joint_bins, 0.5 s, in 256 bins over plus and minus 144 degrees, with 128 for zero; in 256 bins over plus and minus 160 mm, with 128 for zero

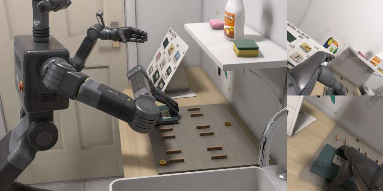R joints 66 38 -70 117 35 -96 91, 485 -132 807, -2 11 -99, 93 -36 -6, 96, tips -1 -2 123, 21 121 115, 4 121 117, -13 122 112, -28 116 94. L joints 40 33 -8 129 59 -59 82, 483 100 1098, 17 -97 -18, -98 -15 -9, 96, tips 15 12 123, 21 -106 124, 4 -106 125, -13 -107 122, -28 -104 102. Torso joints 216. Base. Camera -217 -1505 1560, 38 83 -40, 90 -43 -3

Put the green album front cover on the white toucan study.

128 128 128 127 127 128 128 249 128 125 128 128 129 128 128 128 128 128 129 128 128 128 128 128 128 128 128 128 128 128 255 128 128 128 128 128 128 128 128 128 128 128 128 128 128 128 128 128 128 128
